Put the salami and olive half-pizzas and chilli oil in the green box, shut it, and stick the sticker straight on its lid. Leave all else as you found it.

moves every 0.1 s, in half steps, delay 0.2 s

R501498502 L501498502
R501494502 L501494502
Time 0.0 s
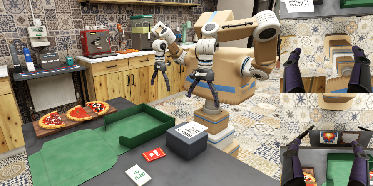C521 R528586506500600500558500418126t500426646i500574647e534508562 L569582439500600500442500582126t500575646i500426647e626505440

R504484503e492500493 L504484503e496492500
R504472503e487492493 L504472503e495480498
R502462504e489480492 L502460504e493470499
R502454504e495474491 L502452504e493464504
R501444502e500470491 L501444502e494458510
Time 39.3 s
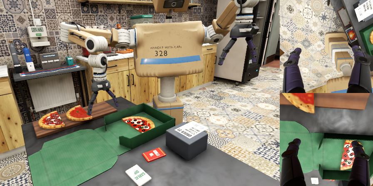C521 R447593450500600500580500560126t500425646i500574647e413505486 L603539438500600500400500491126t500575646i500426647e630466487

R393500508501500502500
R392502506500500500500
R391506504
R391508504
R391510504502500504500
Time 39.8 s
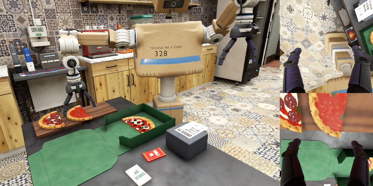C521 R416594451503600500581498559126t500425646i500574647e405512501 L603539438500600500400500490126t500575646i500426647e630466487

R391510504
R393508503501500502500
R395508504
R414504501
R436502500
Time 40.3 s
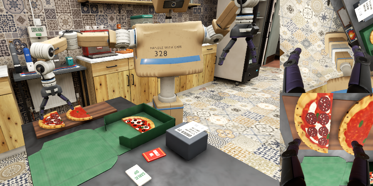C521 R387598453504600502581495559126t500425646i500574647e406513497 L603539438500600500400500491126t500575646i500426647e630466487

R468498499
hold
hold
R503496501
hold
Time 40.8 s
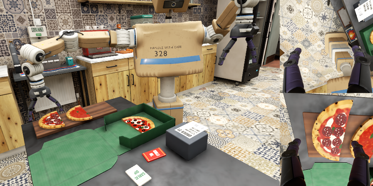C521 R378599452503600502581497559126t500425646i500574647e409513491 L603539438500600500400500491126t500575646i500426647e630466487

R503500501
R499522498500502500500
R496544497500504500500
R499546498
R501532502
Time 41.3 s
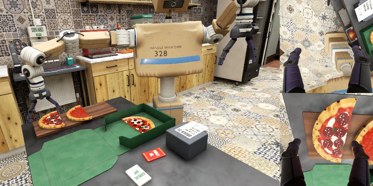C521 R377605451503600502581497558126t500425646i500574647e411516488 L603539438500600500400500491126t500575646i500426647e630466487

R502514504
hold
hold
hold
hold
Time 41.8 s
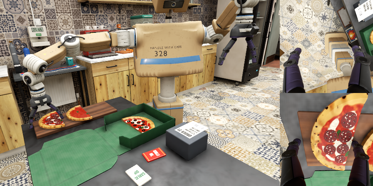C521 R377609451503600502582497558126t500425646i500574647e411519487 L603539438500600500400500491126t500575646i500426647e630466487

hold
R506496503
R508496502
hold
R504496503i500499500
hold
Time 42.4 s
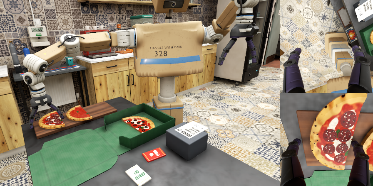C521 R377609451503600502582497558126t500425646i500574646e411518487 L603539438500600500400500491126t500575646i500426647e630466487

hold
R501496502t500507500i500492500
R497496499t500513500i500487500
R496496497t500513500i500488500
R496496497t500502501i500499501
R497498499t500500502i500496503
R498498501t500500502i500496503
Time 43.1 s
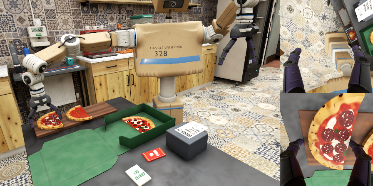C521 R376609450503600502582497558112t500435645i500564646e413520484 L603539438500600500400500491126t500575646i500426647e630466487

R498498501t500507501i500488502
R498498501t500508501i500487502
R498498501t500507501i500485502
Ri500489501
R501500502t500502500i500493501
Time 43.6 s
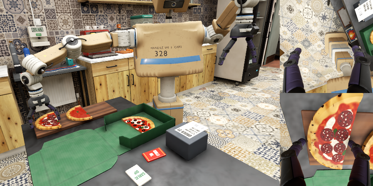C521 R375609450503600502582496558108t500438647i500562648e415521482 L603539438500600500400500491126t500575646i500426647e630466487

R504496503500500500500t500502500i500493501
Rt500503500i500493501
Rt500505500i500494500
Ri500494500
Rt500506500i500492500
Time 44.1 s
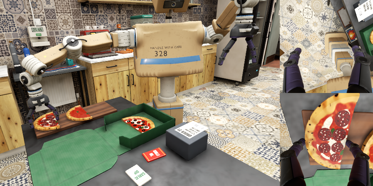C521 R375609450504600503582495558103t500439647i500558648e415521481 L603539438500600500400500491126t500575646i500426647e630466487

Rt500508500i500489500
Rt500509501i500487501
R502498504t500511501i500486501
Ri500486501
Re507510492
R503496505
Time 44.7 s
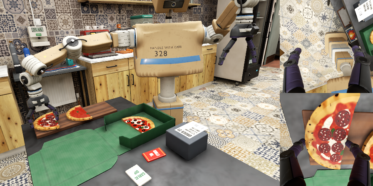C521 R375609449504600503582496558100t500441647i500557647e415521481 L603539438500600500400500491126t500575646i500426647e630466487

R505494504
R505490504
R505486504
R506482506
R508478507
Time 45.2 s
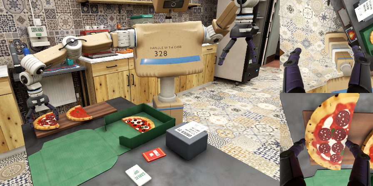C521 R375608450503600503582496558100t500441647i500557647e415521481 L603539438500600500400500491126t500575646i500426647e630466487

R507480505
hold
hold
hold
hold
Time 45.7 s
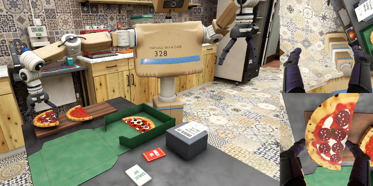C521 R375605450503600503582496558100t500441647i500557647e414519482 L603539438500600500400500491126t500575646i500426647e630466487

hold
R506496506
hold
hold
R521476500
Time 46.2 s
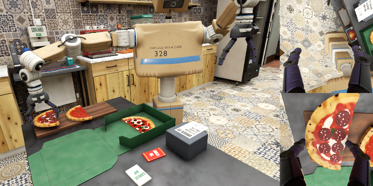C521 R376605450503600503582496558100t500441647i500557647e414519483 L603539438500600500400500491126t500575646i500426647e630466487

R539458497
R552454495
R555460493
R567468489
R581478486
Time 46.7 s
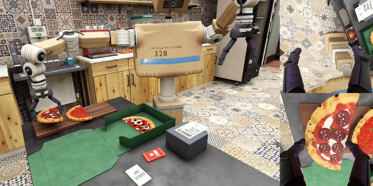C521 R385597448503600502582497558100t500441647i500557647e409513491 L603539438500600500400500490126t500575646i500426647e630466487

R592488482
R602494479e504490491
R605496480501498497500
R607496479
R603498481e521484464
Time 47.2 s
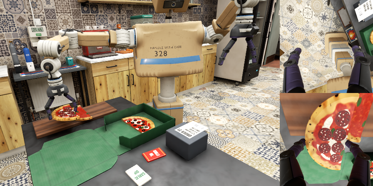C521 R410594442502600502581497558100t500441647i500557647e409511491 L603539438500600500400500490126t500575646i500426647e630466487

R603498481
R605496480501498497500
R607498479
R605498480
R602496479e552478445
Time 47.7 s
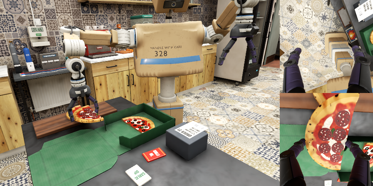C521 R438595435502600503581496559100t500441647i500557647e416508480 L603539438500600500400500491126t500575646i500426647e630466487

R602496479499498498500e562480442
R602496479e564488445
R597498482
R586500483
R560510488
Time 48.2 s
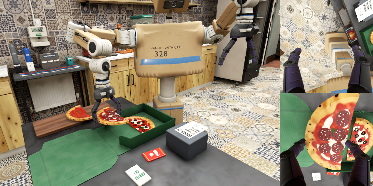C521 R466595429503600502580496560100t500441647i500557647e432504465 L603539438500600500400500490126t500575646i500426647e630466487

R534522495500498500500
R513516500
R504504503
hold
hold
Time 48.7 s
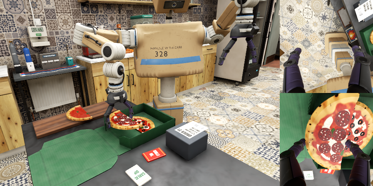C521 R475599427503600503580496560100t500441647i500557647e439506461 L603539438500600500400500491126t500575646i500426647e630466487

hold
hold
R498496501
hold
hold
R501496502
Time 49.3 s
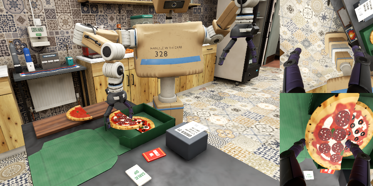C521 R474599427503600503580496560100t500441647i500557647e439506461 L603539438500600500400500491126t500575646i500426647e630466487

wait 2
R501520502
R503546501498502501500
R503550501
R503544501
R506532503
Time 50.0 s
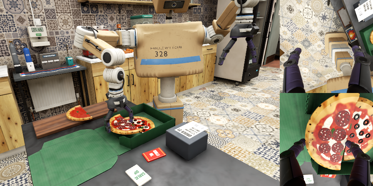C521 R474607426502600502580497560100t500441647i500557647e440511459 L603539438500600500400500491126t500575646i500426647e630466487

R509520509
R513506511
R518500516
R520500516500500500500
R521500518
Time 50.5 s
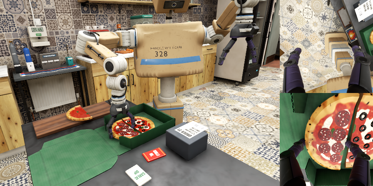C521 R477612428502600502580497560100t500440646i500556647e441515458 L603539438500600500400500491126t500575646i500426647e630466487

R521500518
R520500516
R514500513
hold
hold
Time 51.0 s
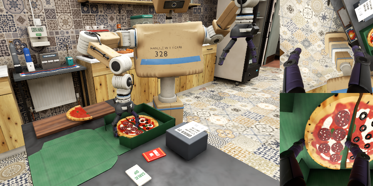C521 R481613431501600501580498559100t500439646i500556647e443515458 L603539438500600500400500491126t500575646i500426647e630466487

hold
R501496502500500500500
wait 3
Rt500507501i500492501
Rt500501500i500499500
Rt500498500i500502500
Rt500496500i500504500
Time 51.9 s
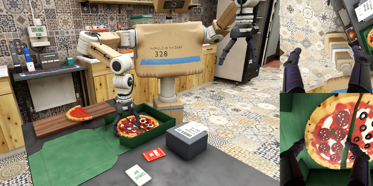C521 R482613431501600501580498560100t500440646i500556647e443515458 L603539438500600500400500491126t500575646i500426647e630466487

hold
hold
Rt500499500
hold
hold
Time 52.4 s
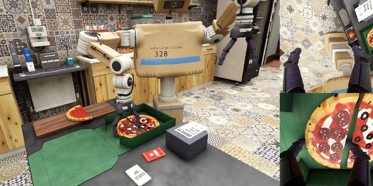C521 R481612431501600501580498560108t500436646i500560647e443515458 L603539438500600500400500491126t500575646i500426647e630466487

hold
R502490504i500501500
R503472505502500499500
R503450505
R502430504t500501500
R499426503i500501500
R499432503i500501499e499452507
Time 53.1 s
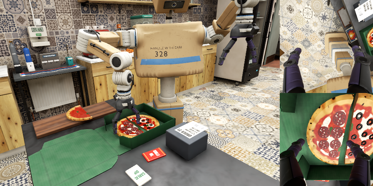C521 R482605431502600502580497560109t500435646i500561647e441510459 L603539438500600500400500491126t500575646i500426647e630466487

R502450504t500501500e509452504
R502474504i500501499e509480500
Re504500498
hold
hold
